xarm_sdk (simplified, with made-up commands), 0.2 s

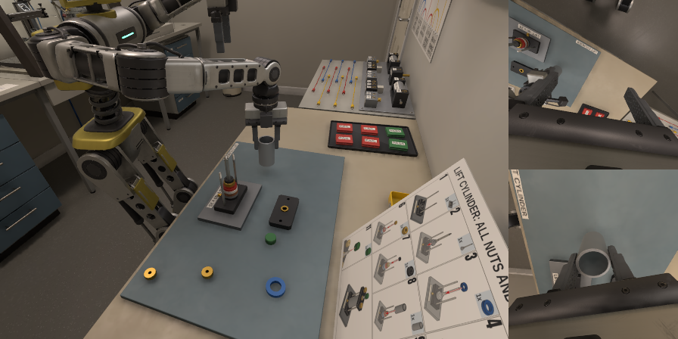R 523 -175 113, 0 0 -100, 100 7 0, 47. L 403 -26 359, 0 0 -100, 0 100 0, 110. Base. Camera 553 -843 526, -8 80 -60, 100 7 -5
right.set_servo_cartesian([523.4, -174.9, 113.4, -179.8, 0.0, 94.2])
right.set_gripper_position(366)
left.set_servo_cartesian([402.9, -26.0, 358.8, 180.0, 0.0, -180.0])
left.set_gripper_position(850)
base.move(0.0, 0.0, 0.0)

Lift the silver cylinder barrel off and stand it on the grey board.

right.set_servo_cartesian([526.2, -170.1, 85.4, -180.1, -0.1, 94.7])
right.set_gripper_position(288)
left.set_servo_cartesian([402.7, -26.1, 358.8, 180.0, 0.0, -180.0])
